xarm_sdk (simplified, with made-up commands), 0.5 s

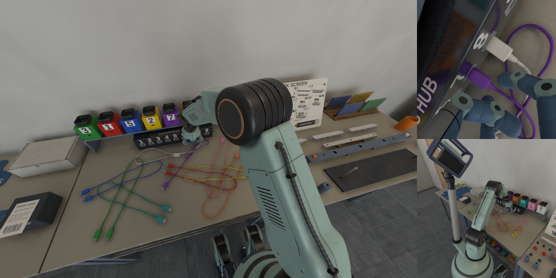R 591 158 50, 35 -3 -94, -94 -3 -35, 32, tips 0 28 102, 19 12 144, -18 12 144. Base. Camera 59 192 644, 64 -16 -75, -24 -97 0
arm.set_servo_cartesian([591.3, 158.2, 49.7, -159.4, -2.2, -88.9])
arm.set_gripper_position(194)
arm.move_thumb(0.0, 28.0, 101.9)
arm.move_index(19.3, 12.4, 144.1)
arm.move_middle(-17.9, 12.2, 144.0)
base.move(0.0, 0.0, 0.0)

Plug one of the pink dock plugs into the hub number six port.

arm.set_servo_cartesian([588.8, 154.3, 57.2, -159.3, -1.9, -89.6])
arm.set_gripper_position(155)
arm.move_thumb(0.0, 27.9, 101.5)
arm.move_index(15.3, 8.6, 146.5)
arm.move_middle(-15.2, 9.9, 146.3)
base.move(0.1, 0.0, 0.0)
